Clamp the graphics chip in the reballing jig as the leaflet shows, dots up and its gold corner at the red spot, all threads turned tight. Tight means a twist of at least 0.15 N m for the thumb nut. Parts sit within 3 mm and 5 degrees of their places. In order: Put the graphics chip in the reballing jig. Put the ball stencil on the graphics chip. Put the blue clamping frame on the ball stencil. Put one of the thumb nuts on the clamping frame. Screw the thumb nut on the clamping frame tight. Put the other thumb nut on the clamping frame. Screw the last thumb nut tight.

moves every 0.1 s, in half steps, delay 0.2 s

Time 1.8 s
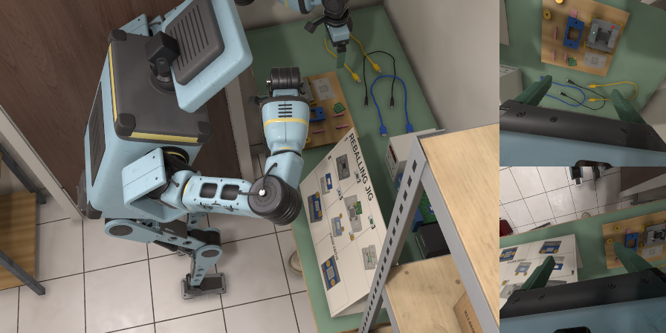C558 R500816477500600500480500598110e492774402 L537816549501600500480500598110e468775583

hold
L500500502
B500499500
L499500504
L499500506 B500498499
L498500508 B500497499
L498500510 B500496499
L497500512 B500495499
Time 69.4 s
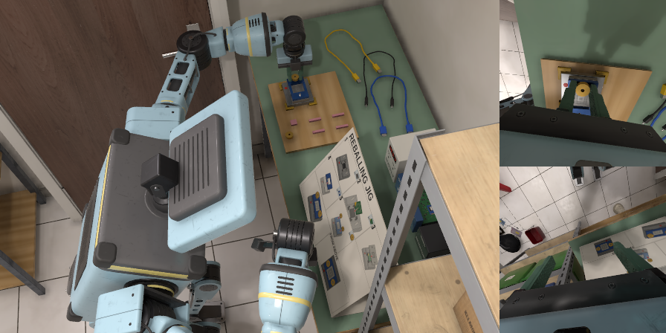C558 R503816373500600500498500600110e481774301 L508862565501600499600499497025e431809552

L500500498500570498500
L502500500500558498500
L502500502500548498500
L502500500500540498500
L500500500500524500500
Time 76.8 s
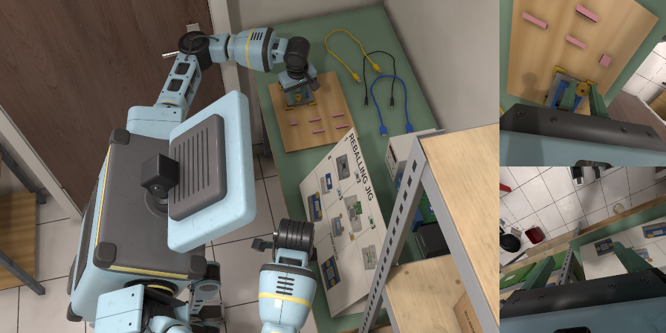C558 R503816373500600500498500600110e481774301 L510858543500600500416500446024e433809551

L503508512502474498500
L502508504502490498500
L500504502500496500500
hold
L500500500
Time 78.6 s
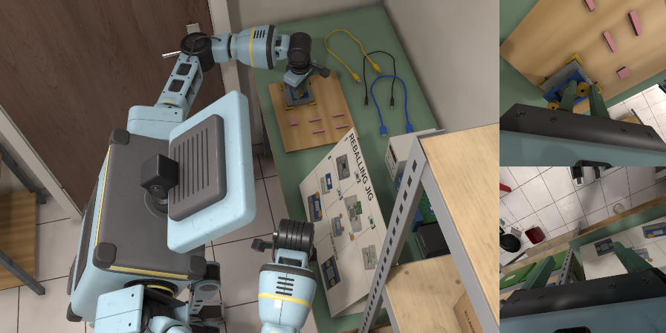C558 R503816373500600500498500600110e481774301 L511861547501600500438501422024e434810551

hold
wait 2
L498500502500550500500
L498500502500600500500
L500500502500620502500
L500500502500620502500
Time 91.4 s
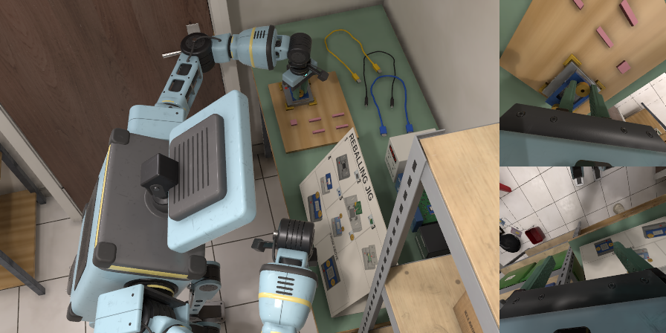C558 R503816373500600500498500600110e481774301 L511862548500600500429500429025e434810551

L500500500500548500504
L500500500500592500500
L500500500500614500500
L500500500500618500500
L500500500500618500500
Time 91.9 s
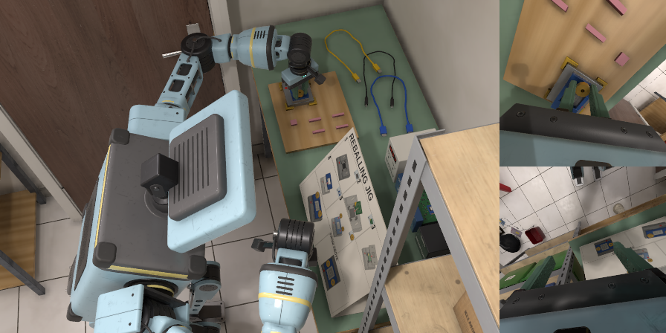C558 R503816373500600500498500600110e481774301 L511862548500600500410500456025e434811551

L500500500500618500500e498494502
L500500500500618502500
L500500500500618502500
L502500500500618502500
L502500500500618502500
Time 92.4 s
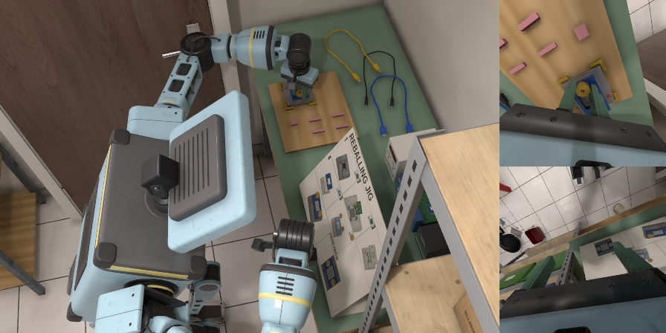C558 R503816373500600500498500600110e481774301 L511862548501600501427500568025e433810551

L502500500500618500500
L502500500500618500500
L502500500500618500500
L502500500500618500500e502496500
L502500500498618502500
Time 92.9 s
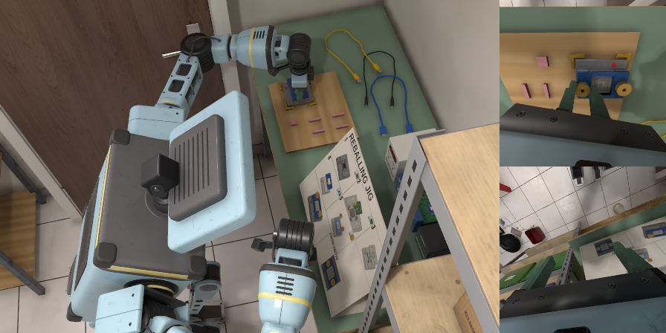C558 R503816373500600500498500600110e481774301 L511862548501600501526499597025e433811551

L502500500500618502500
L500500500500618500500
L500500498500618500500
L500500498500618500500
L500500498498618500500e502496500
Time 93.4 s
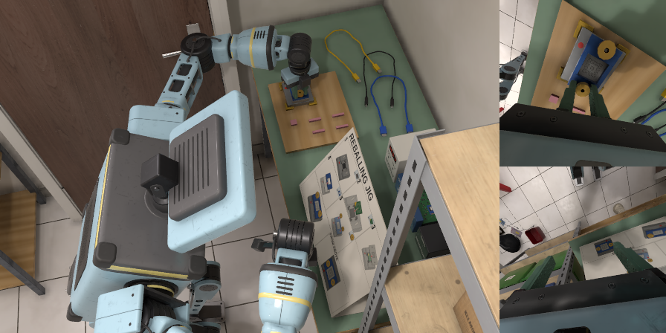C558 R503816373500600500498500600110e481774301 L511862548500600500595499532025e433811551

L500500498498618502500
L500500500500618502500
L500500500500618500500
L500500500500610500500
L500500500500570500500
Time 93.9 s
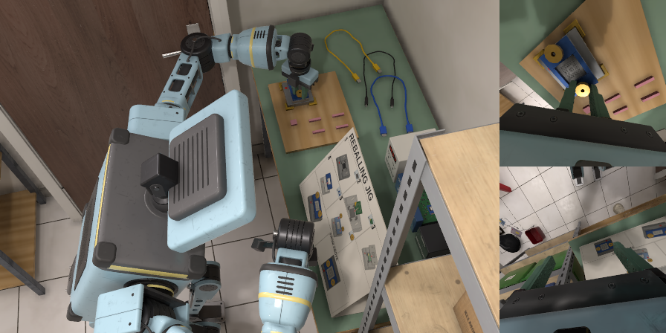C558 R503816373500600500498500600110e481774301 L511862548500600500572500431025e434811551

L500500500500526500500
hold
hold
L500500500500500500510
L500500500500500500507
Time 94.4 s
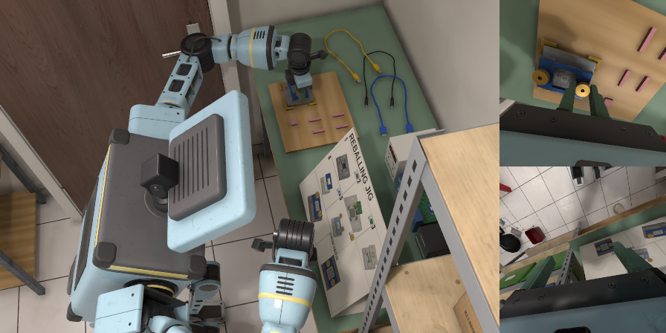C558 R503816373500600500498500600110e481774301 L511862548501600500527500404025e433811551

hold
hold
L500500500500492500500
L500500500500452500500
L500500500500408500500e502496500
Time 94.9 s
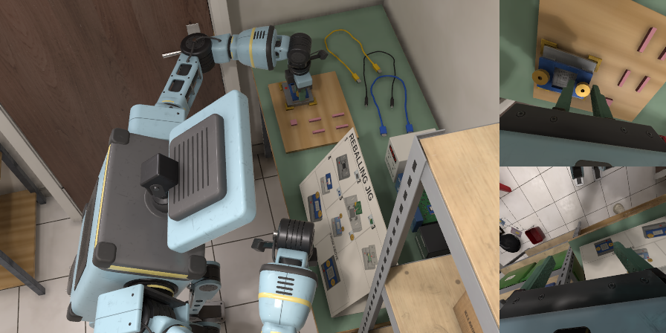C558 R503816373500600500498500600110e481774301 L511862548501600500528500404032e433811551

L500500500500386500500
L500500500500382500500
L500502500500382500500
L500500500500382500500
L500500500502382500500
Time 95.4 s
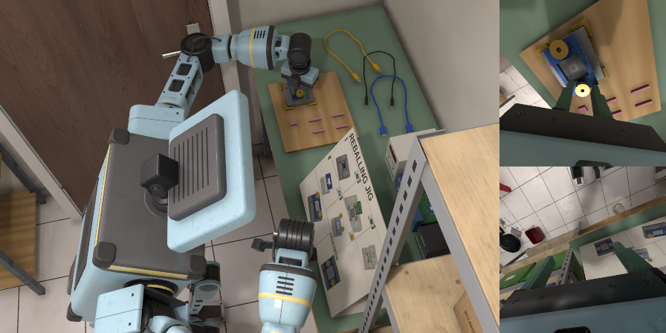C558 R503816373500600500498500600110e481774301 L511862548500600500592500460032e434811551

L500500500502382500500e502496500
L500500500500384500500
L500498500500382498500
L498500500500382500500
L500500500500382500500
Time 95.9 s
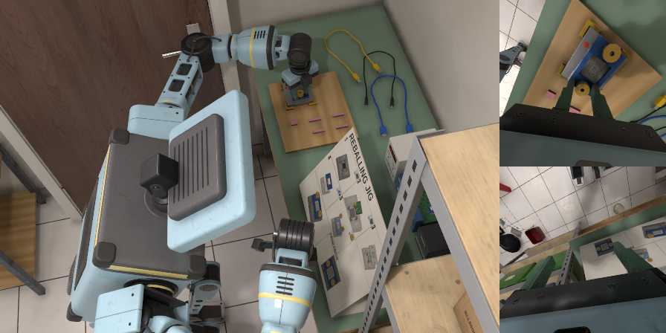C558 R503816373500600500498500600110e481774301 L511862548500600500578500563032e434810551

L500500500500382500500
L500500500500382500500e498494502
L500500500500384500500
L500498500502382498500
L500500500502382500500
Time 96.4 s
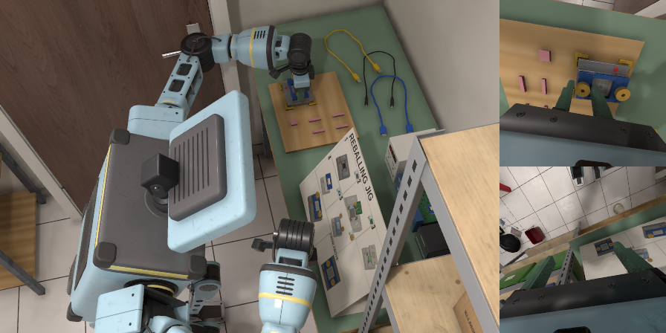C558 R503816373500600500498500600110e481774301 L511862548500600500480500598032e434810551

L500502500500382500500
L500502500500382498500
L500500500500382498500
L500500500500382500500
L500500500500382500500e502494500
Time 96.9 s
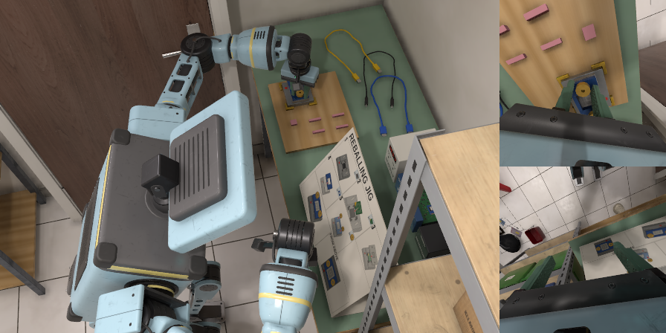C558 R503816373500600500498500600110e481774301 L511862548501600501401501517032e433811551

L500500500500382500500
L500498500500390498488
L500502500500430500500
L500500500
hold
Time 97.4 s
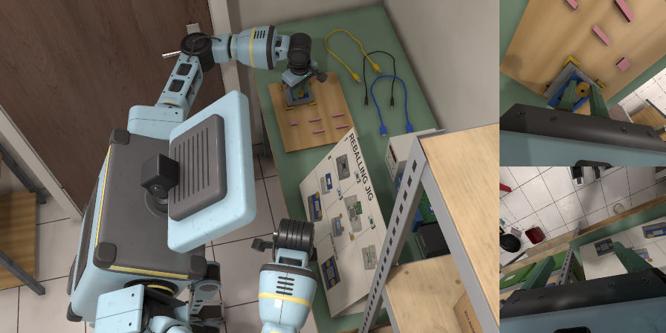C558 R503816373500600500498500600110e481774301 L511862548500600500427500432025e434810551

L500500500500508500494
L500500500500548500500
L500500500500592500500
L500500500500614500500
L500500500500618500500
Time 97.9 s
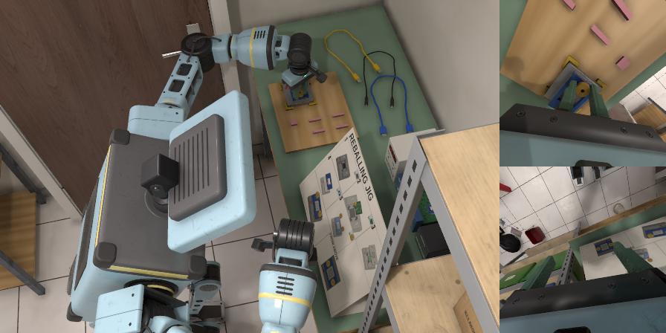C558 R503816373500600500498500600110e481774301 L511862548500600500415500447025e434811551

L500500500500618500500
L500500500500618500500
L500500500500618500500e502496500
L500500500500618502500
L500500500500618502500
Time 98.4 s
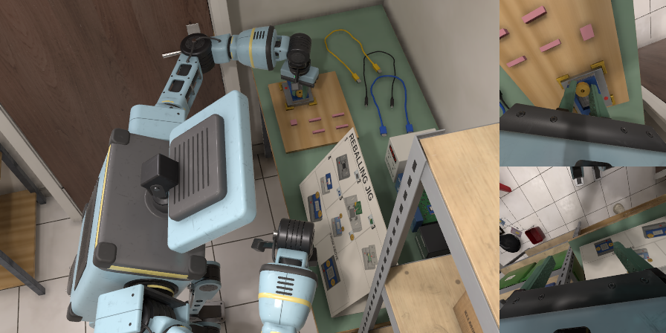C558 R503816373500600500498500600110e481774301 L511862548501600500414500551025e433811551

L502500500500618502500
L502500500500618500500
L502500500500618500500e502496500
L502500500500618500500
L500500500500616500500
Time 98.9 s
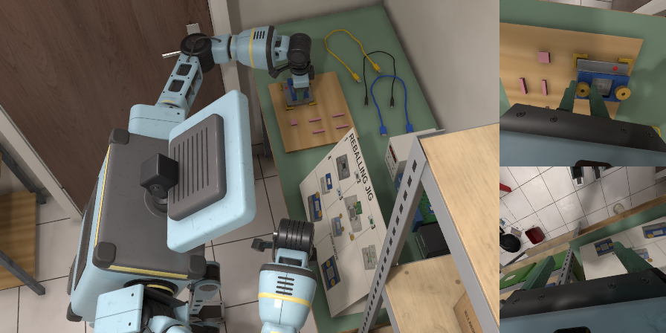C558 R503816373500600500498500600110e481774301 L511862548501600500516499599025e433811551

L500500500500618500500
L500500500500618502500
L500500500500618502500
L500500498498618500500e500494502
L500502498498618500500
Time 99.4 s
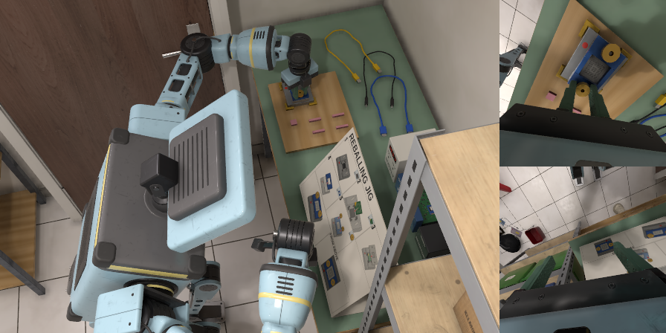C558 R503816373500600500498500600110e481774301 L511862548500600501595499532025e433811551

L500500500500618502500
L500502500500618502500
L500502500500618500500
L500502500500618500500
L500502500500610500500
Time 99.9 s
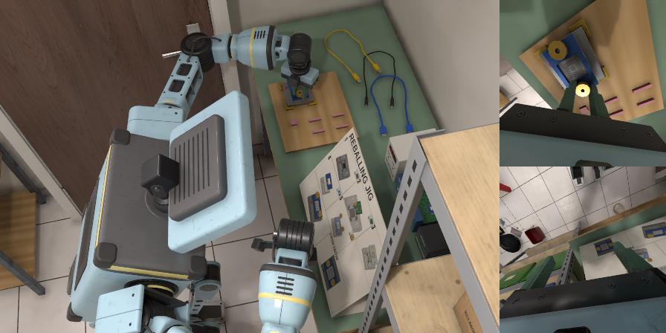C558 R503816373500600500498500600110e481774301 L511862548500600500579500439024e434810551

L500500500500568500500
L500500500500526500500
hold
hold
L500500500500500500510
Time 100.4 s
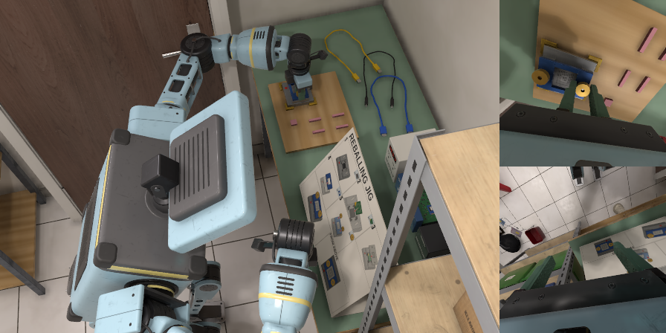C558 R503816373500600500498500600110e481774301 L511862548501600501527500404024e433811551

L500500500500500500507
hold
hold
L500500500500492500500
L500500500500450500500
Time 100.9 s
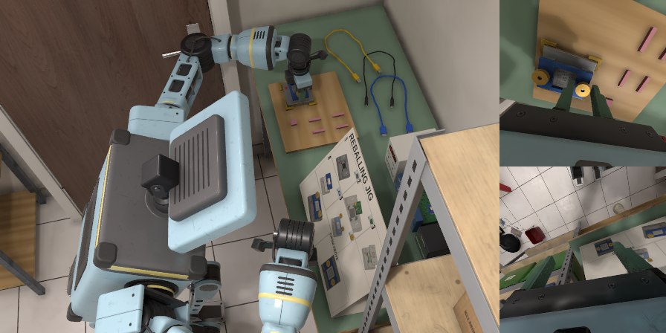C558 R503816373500600500498500600110e481774301 L511862548501600501527500404031e433811551

L500500500500408500500e502494500
L500500500500388500500
L500500500500382500500
L500502500500380500500
L500500500500382498500
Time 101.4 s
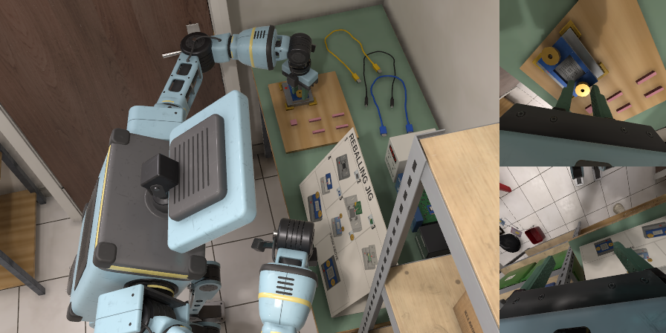C558 R503816373500600500498500600110e481774301 L511862548500600500581500441031e433810551

L500500500500382500500
L500500500500382500500
L500500500500382500500
L500500500502382500500e502496500
L500500500500382500500
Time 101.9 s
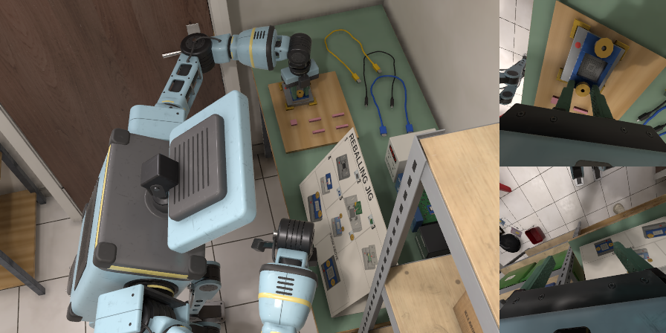C558 R503816373500600500498500600110e481774301 L511862548501600500584499555031e433811551

L500500500500384498500
L500500500500384500500
L500500500500382500500
L500500500500382500500
L500500500500382500500e502496500
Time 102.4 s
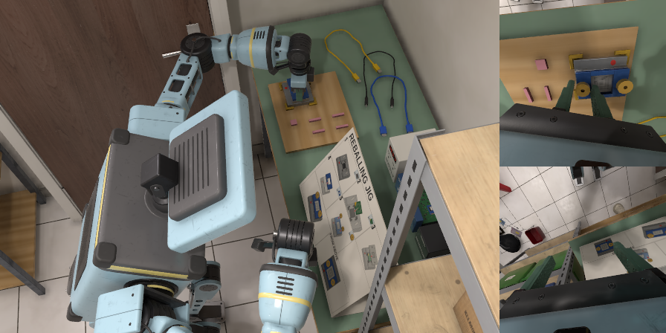C558 R503816373500600500498500600110e481774301 L511862548501600500501500600031e433811551

L500500500500382500500
L500500500500382498500
L500500500502382500500
L500500500500382500500
L500500500500382500500
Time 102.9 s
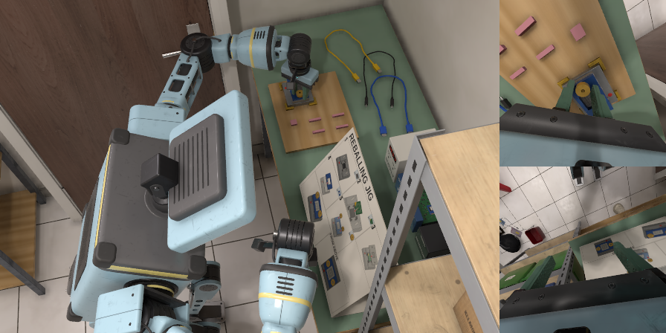C558 R503816373500600500498500600110e481774301 L511862548500600501407500537031e434811551

L500500500500382500500e496494502
L500500500500382498500
L500498500502390498481
L500500500502432500500
L500500500500474500500
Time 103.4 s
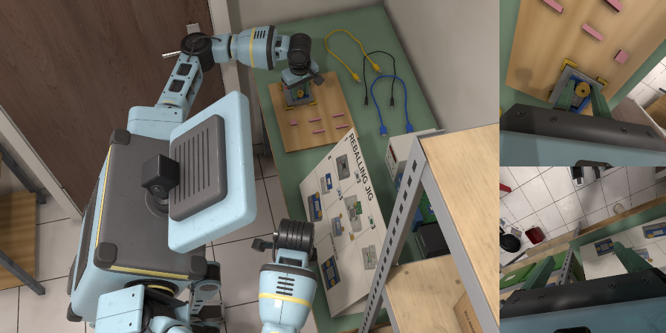C558 R503816373500600500498500600110e481774301 L511862548501600500417501444031e433810551

hold
L500502500500508500500
L500502500500546500500
L500502500500586500500
L500502500500606502500
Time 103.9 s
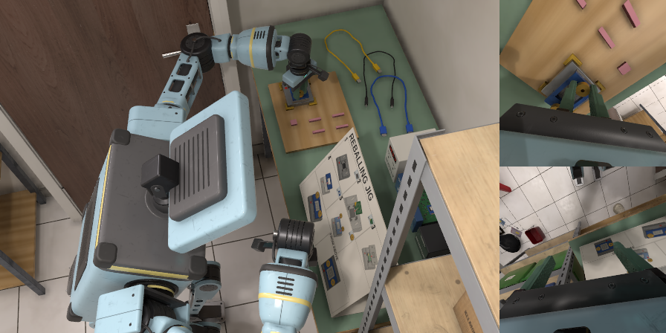C558 R503816373500600500498500600110e481774301 L511862548501600501426501432024e433810551

L500502500500610502500
L500502500500612502500
L500502500500610502500
L500502500500610502500e502494500
L500502500500610502500
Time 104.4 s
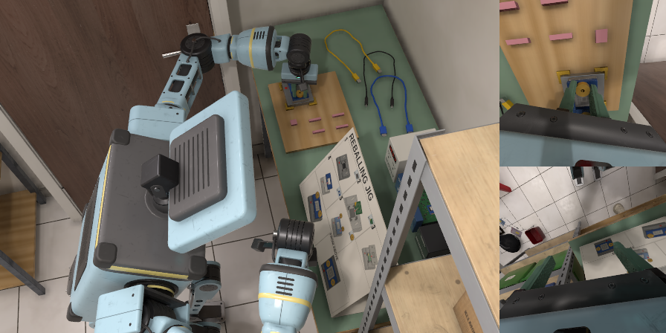C558 R503816373500600500498500600110e481774301 L511862548501600501406501533024e433811551

L500502500500612502500
L500502500500610502500
L500502500500610502500
L500502500500610502500
L500502500500610502500
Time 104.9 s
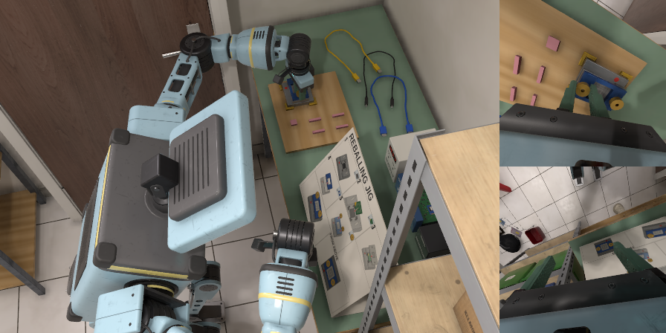C558 R503816373500600500498500600110e481774301 L511862548501600500469500595024e433810551

L500502500500612502500
L500502500500612502500
L500502500500610500500e504496500
L500502500500610500500
L500502500500610500500
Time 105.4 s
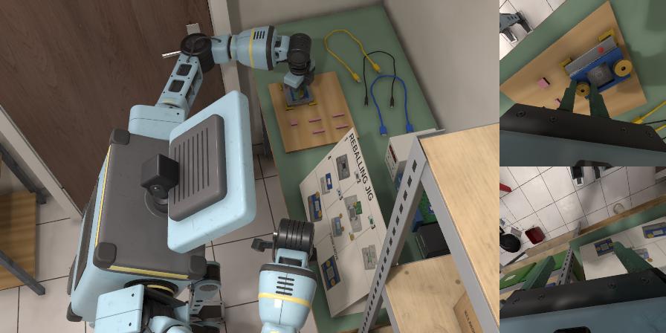C558 R503816373500600500498500600110e481774301 L511862548501600500565499576024e433811551

L500502500500610502500
L500502500500610502500
L500502500500610502500
L500502500500608502500e502494500
L500502500500600502500
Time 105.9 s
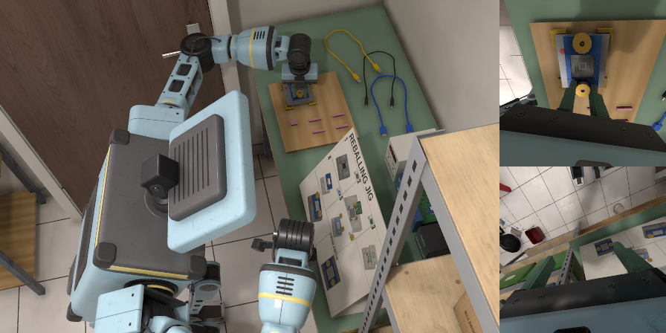C558 R503816373500600500498500600110e481774301 L511862548501600500599499484024e433811551

L500502500500586500500
L500502500500570500500
L500502500500556502500
L500502500500546502500
L500502500500540500500
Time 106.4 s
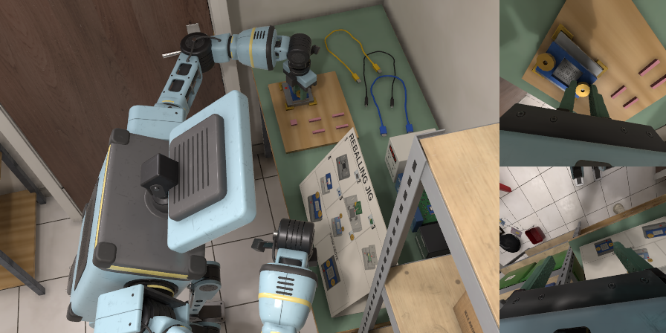C558 R503816373500600500498500600110e481774301 L511862548501600500558500419024e433810551

L500502500500524500500
hold
hold
L500502500500502500511
hold
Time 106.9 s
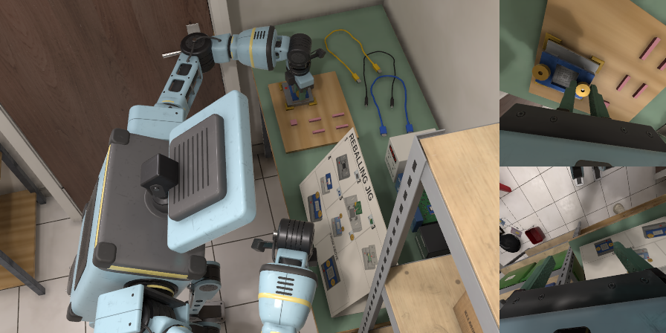C558 R503816373500600500498500600110e481774301 L511862548500600500539500408024e433810551

hold
hold
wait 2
L502484500500500500535
L502468500
L500444500
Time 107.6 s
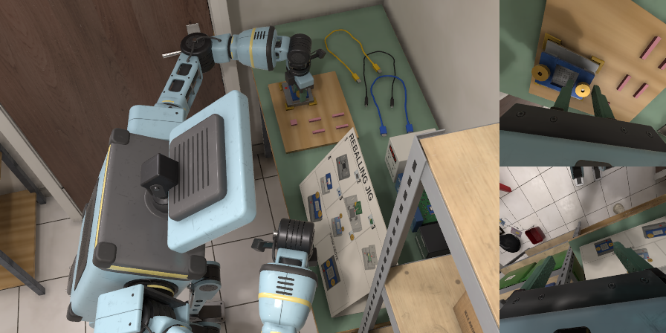C558 R503816373500600500498500600110e481774301 L511861548500600500538500408036e434810551

L500426500
L502422500
L500434500
L500452500
L500470500
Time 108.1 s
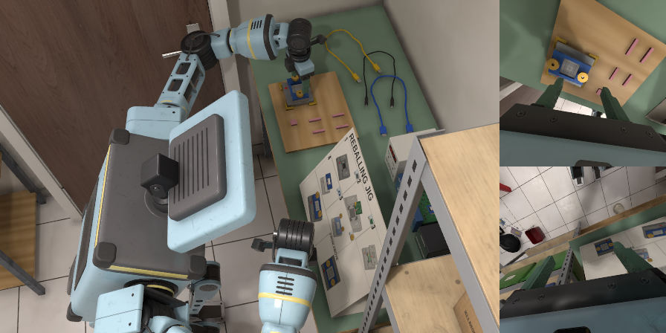C558 R503816373500600500498500600110e481774301 L511845548501600500538500407070e435808551

L500486500
hold
hold
hold
hold
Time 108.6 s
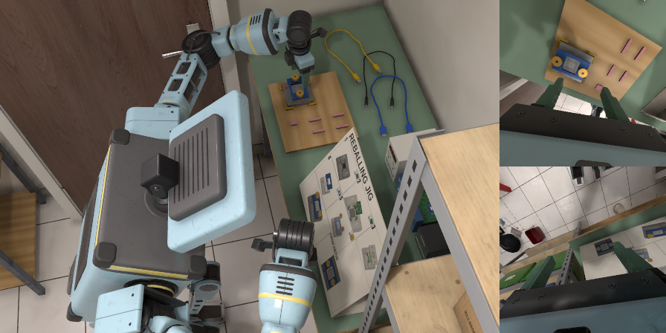C558 R503816373500600500498500600110e481774301 L511840548500600500538500407070e437807550

hold
hold
hold
hold
hold
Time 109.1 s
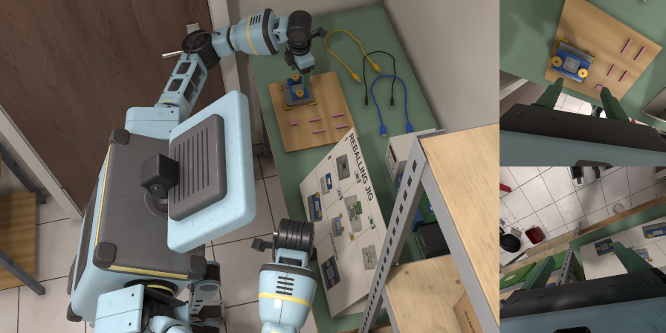C558 R503816373500600500498500600110e481774301 L511840548500600500538500407070e437807550

done
